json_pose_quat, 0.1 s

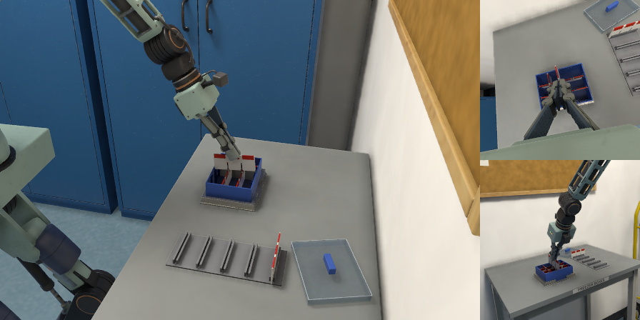R 537 187 103, 53 -3 -85, -6 -100 0, 1. Base. Camera 677 -672 608, -12 85 -52, 99 15 2
{"arm": {"position": [0.537, 0.187, 0.103], "rotation": [0.008, 0.961, -0.028, 0.276], "gripper": 0.001}, "base": [0.000, 0.000, 0.000]}

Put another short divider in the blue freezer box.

{"arm": {"position": [0.539, 0.186, 0.098], "rotation": [0.009, 0.967, -0.028, 0.253], "gripper": 0.000}}
